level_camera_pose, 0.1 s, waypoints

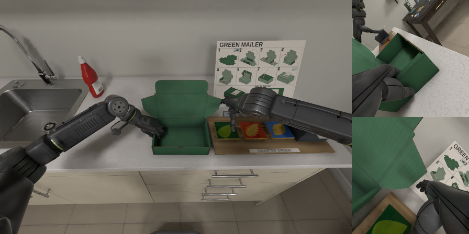R 201 439 393, -1 100 5, -7 -5 100, 81, tips 12 -31 89, 18 110 90, 3 111 91, -11 111 87, -26 104 71. L -105 513 349, 0 100 5, -100 0 3, 4, tips 12 -49 101, 18 -66 106, 4 -66 104, -10 -66 101, -23 -67 92. Base. Head 0 48. Camera 1448, 0 74 67, 100 0 0
R550610348499600505493495600081t500500500i500500500m500500500r500500500l500500500 L474628337500600505400500503004t500500500i500500500m500500500r500500500l500500500 B500500500 E500500

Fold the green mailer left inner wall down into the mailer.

R550609348499600505493495600081t500501501r500499501l500501499 L473628337500600505400500503000t500479486i500519496m501506498r500504499 B500499500
